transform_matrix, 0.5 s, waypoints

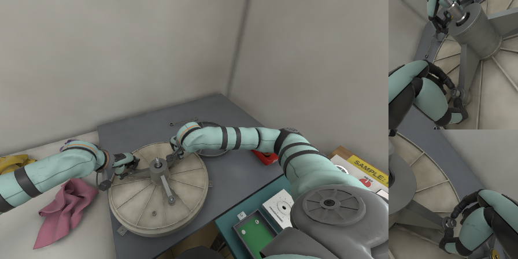R 475 -190 69, -1 -1 -100, 100 1 -1, 10, tips 13 23 90, 16 53 91, 6 37 57. L 476 -7 68, 0 1 -100, -48 88 1, 10, tips 14 -22 90, 15 -54 91, 6 -37 57. Base. Head -30 38. Camera 115 -43 561, 62 -39 -68, -49 -87 5
right matrix: -0.006 1.000 -0.006 0.475 1.000 0.006 -0.011 -0.190 -0.011 -0.006 -1.000 0.069; gripper: 0.010; thumb: 0.013 0.023 0.090; index: 0.016 0.053 0.091; middle: 0.006 0.037 0.057
left matrix: -0.880 -0.475 -0.001 0.476 -0.475 0.880 0.010 -0.007 -0.004 0.009 -1.000 0.068; gripper: 0.010; thumb: 0.014 -0.022 0.090; index: 0.015 -0.054 0.091; middle: 0.006 -0.037 0.057
base: 0.000 0.000 0.000
head: -0.517 0.666

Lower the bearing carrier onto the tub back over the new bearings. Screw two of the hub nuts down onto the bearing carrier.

right matrix: -0.917 0.399 -0.002 0.477 0.399 0.917 -0.008 -0.189 -0.001 -0.008 -1.000 0.069; gripper: 0.009; thumb: 0.014 0.025 0.090; index: 0.015 0.054 0.091; middle: 0.006 0.037 0.061
left matrix: 0.078 -0.997 -0.001 0.476 -0.997 -0.078 0.001 -0.005 -0.001 0.001 -1.000 0.069; gripper: 0.009; thumb: 0.014 -0.025 0.090; middle: 0.006 -0.037 0.062
head: -0.519 0.665
